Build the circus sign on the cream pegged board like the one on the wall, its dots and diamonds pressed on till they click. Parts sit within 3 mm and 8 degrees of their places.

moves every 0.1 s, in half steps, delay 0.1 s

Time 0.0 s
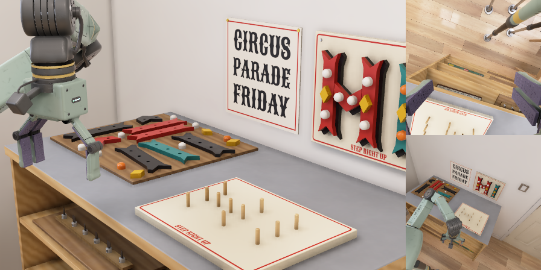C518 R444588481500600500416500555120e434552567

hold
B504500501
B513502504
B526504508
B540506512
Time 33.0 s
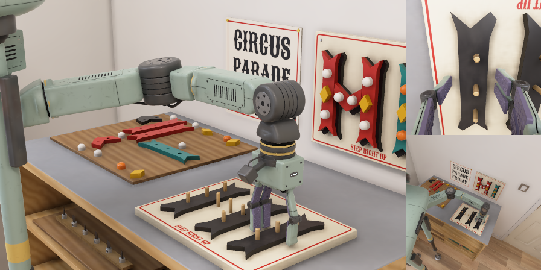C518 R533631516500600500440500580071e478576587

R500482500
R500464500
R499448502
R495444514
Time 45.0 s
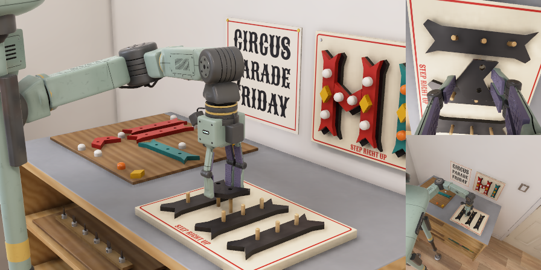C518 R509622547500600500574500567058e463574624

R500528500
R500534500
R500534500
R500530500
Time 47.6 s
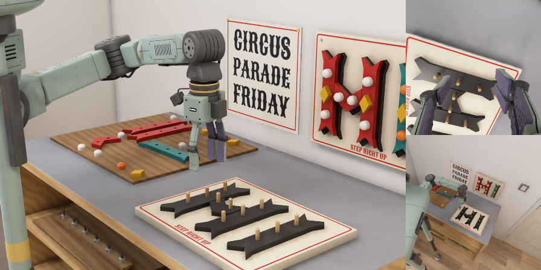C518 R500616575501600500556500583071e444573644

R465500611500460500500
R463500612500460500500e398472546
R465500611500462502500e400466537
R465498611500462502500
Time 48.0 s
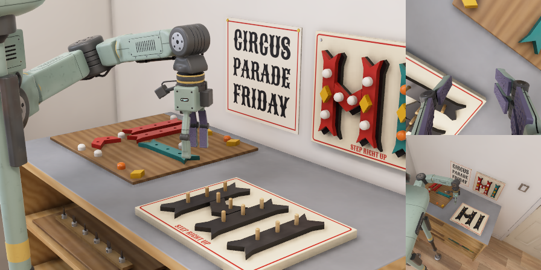C518 R491617601501600500527500596071e419571658

R466500613500460500500
R464502614500460500500
R465500611502462501500
R463500612502462501500
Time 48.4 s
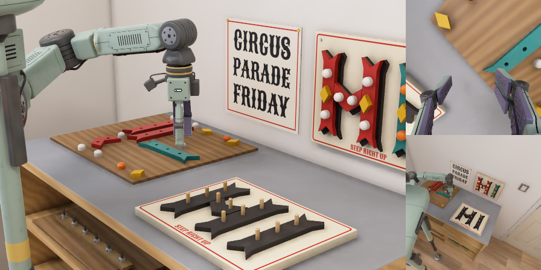C518 R484617624501600499499501600071e401572662

R465500609500460502500
R463500612500460500500
R465500611502462500500
R464502614502460500500
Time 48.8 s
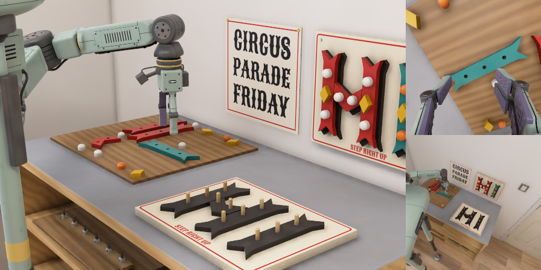C518 R478617644500600499474501597071e391572663

R465504609500462500500
R465506611500462500500
R467514609502468501500
R468524605502476501500
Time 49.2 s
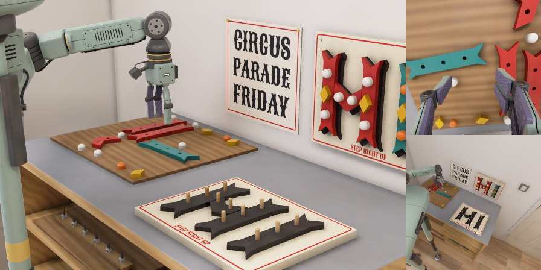C518 R469618670500600499446501584071e380573663

R475534582502486500500
R484540551
R493534522
R499516506
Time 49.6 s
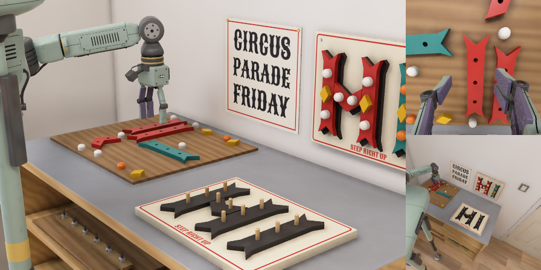C518 R464625685500600499439501579071e378577663

hold
hold
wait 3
R501500498
hold
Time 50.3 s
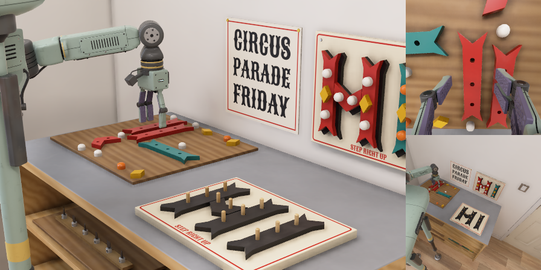C518 R464626685500600500439500579071e378577663

hold
hold
R500502500500500500477
R502506500
R502508500
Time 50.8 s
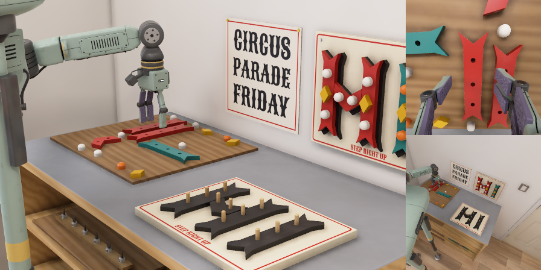C518 R465626685500600500439500579071e378577663

R502508500
R500506500
R500510498
R500518500
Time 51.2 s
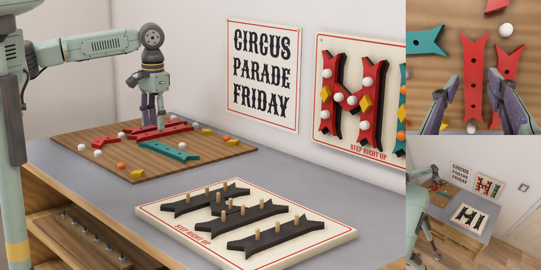C518 R465628685500600500439500579048e378578663

R500528500
R500528500
R500522500
R500512500
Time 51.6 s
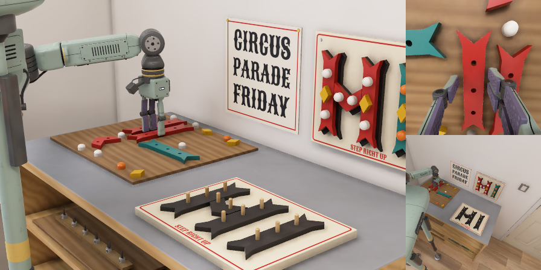C518 R465632685500600500439500579048e377580663

hold
hold
hold
R500500500500500500478
hold
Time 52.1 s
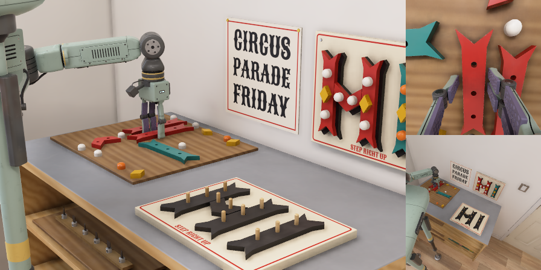C518 R465634685500600500439500579048e377581664

hold
hold
hold
hold
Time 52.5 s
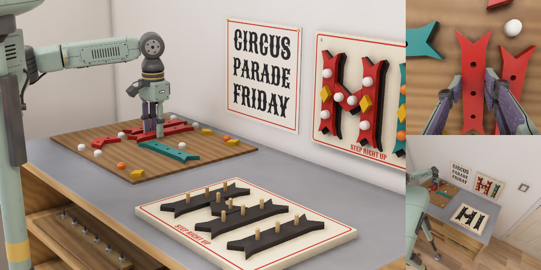C518 R465634685500600500439500579035e377581664

hold
hold
R500490500
R500472500
R502452493
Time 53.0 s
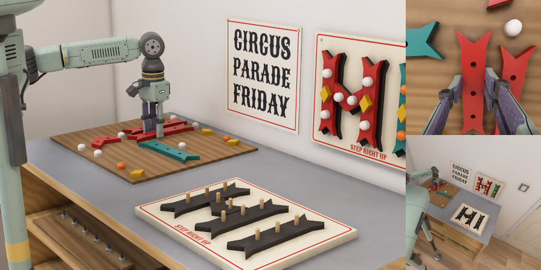C518 R465633685500600500439500579035e377580663

R505434480
R512432456
R519444427
R524464404
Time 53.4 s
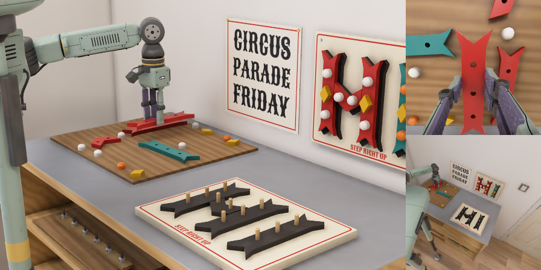C518 R467620679501600501439500579035e379573663

R526480395
R527492392
R529498390
R527500391
